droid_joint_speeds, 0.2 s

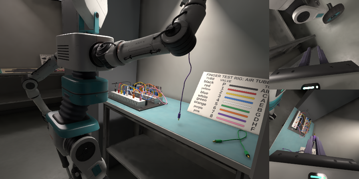R joints 136 78 -77 85 133 -100 104, 375 -352 1373, 46 68 -57, 74 6 67, 12. L joints -52 17 12 74 113 -27 -30, 63 372 513, 49 -19 -85, -77 36 -52, 30. Torso joints 375. Base. Camera -325 -834 1207, 65 73 -21, 75 -65 5

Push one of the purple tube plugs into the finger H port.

[0.00, 0.00, 0.00, 0.00, 0.00, 0.00, 0.00, 1.00, 0.00, 0.00, 0.00, 0.00, 0.00, 0.00, 0.00, 0.77, 0.000, 0.000, 0.000, 0.00]
